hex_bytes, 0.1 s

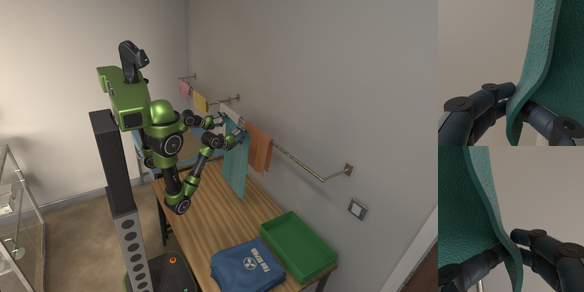R 160 699 1233, 78 -16 61, -14 -99 -7, 0, tips 0 -6 141, 12 8 144, -12 8 144. L 61 699 1415, 93 -16 33, 14 99 8, 0, tips 0 7 146, 12 -3 146, -12 -6 148. Base. Camera 1349, 1 54 84, 100 -3 0

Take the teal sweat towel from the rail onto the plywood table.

8047DB7F78108007FFFFF8008008008008008008008008008058257F87F18007FBFFA800800800800800800800800800800800800
